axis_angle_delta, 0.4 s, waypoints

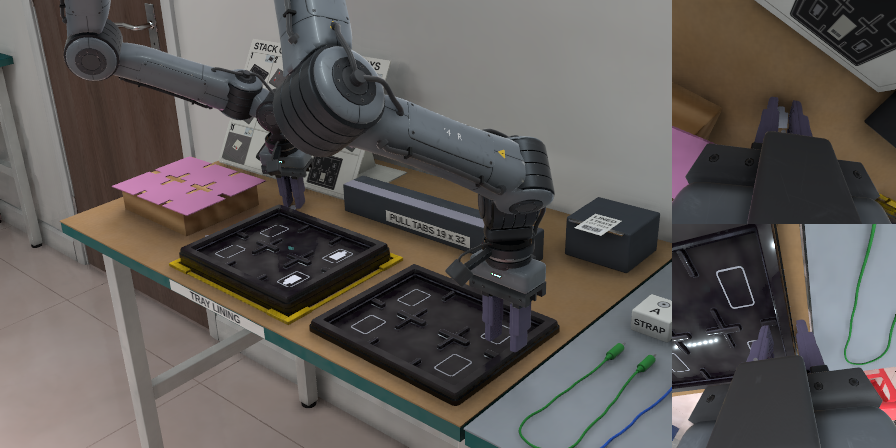R 158 -488 48, 0 0 -100, -2 -100 0, 32. L 356 175 14, 16 6 -99, 39 -92 0, 17. Base. Camera -727 -1087 732, 62 66 -42, 70 -71 -7

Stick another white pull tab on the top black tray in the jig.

right position: 0.0 0.0 0.0
left position: -0.1 0.1 0.0; rotation: 0.02 0.01 -1.00 0.5; gripper: 1.4
